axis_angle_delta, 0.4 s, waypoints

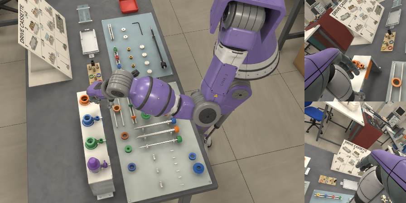R 355 3 480, 0 0 -100, 100 0 0, 96, tips 15 -12 123, 21 106 124, 4 106 125, -13 107 122. L 441 297 172, 0 1 -100, -91 43 0, 39, tips 15 -20 124, 24 -73 125, 6 -73 125, -10 -40 66. Base. Camera 191 944 1141, 6 -57 -82, -99 -11 0

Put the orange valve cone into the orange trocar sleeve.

right position: 0.0 0.0 0.0; rotation: 0.28 -0.79 -0.55 0.2
left position: -2.3 -7.0 -7.5; rotation: -0.48 0.84 -0.27 0.5; gripper: 3.8; thumb: -0.1 -0.1 0.0; index: 0.0 0.0 0.0; middle: 0.0 0.0 0.0; ring: 0.0 0.0 0.0
base: -0.1 0.0 0.0
